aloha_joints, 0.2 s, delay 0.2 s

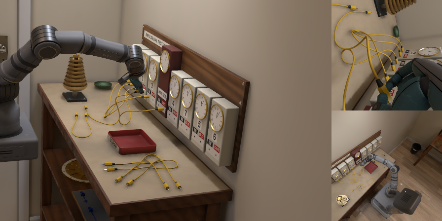R joints 56 41 61 86 8 50 -114, 576 -5 168, 50 0 -87, 0 100 0, 0, tips 18 29 89, 16 46 91, 5 38 52. Torso joints 533. Base. Camera -126 -1753 760, 40 86 -33, 92 -39 9
[0.980, 0.712, 1.065, 1.494, 0.144, 0.873, -1.986, 0.00, 0.018, 0.029, 0.089, 0.016, 0.046, 0.091, 0.005, 0.038, 0.052, 0.533, 0.000, 0.000, 0.000]

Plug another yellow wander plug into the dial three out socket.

[0.709, 0.831, 0.943, 1.447, 0.073, 0.711, -1.881, 0.00, 0.019, 0.047, 0.078, 0.021, 0.027, 0.075, 0.005, 0.038, 0.052, 0.533, 0.000, 0.000, 0.000]
